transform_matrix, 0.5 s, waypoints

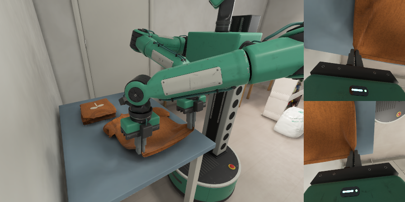R 447 222 78, 0 14 -99, -100 0 0, 3. L 682 228 73, 4 1 -100, -100 0 -4, 3. Base. Camera 845 564 433, -47 -76 -44, -85 52 0
right matrix: -0.002 -1.000 -0.001 0.447 -0.991 0.002 0.137 0.222 -0.137 0.001 -0.991 0.078; gripper: 0.003
left matrix: 0.001 -0.999 0.044 0.682 -1.000 0.000 0.011 0.228 -0.011 -0.044 -0.999 0.073; gripper: 0.003
base: 0.000 0.000 0.000

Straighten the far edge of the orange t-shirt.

right matrix: -0.009 -1.000 0.002 0.447 -0.994 0.010 0.106 0.257 -0.106 -0.001 -0.994 0.038; gripper: 0.000
left matrix: 0.001 -1.000 0.008 0.682 -1.000 -0.001 0.011 0.263 -0.011 -0.008 -1.000 0.033; gripper: 0.004
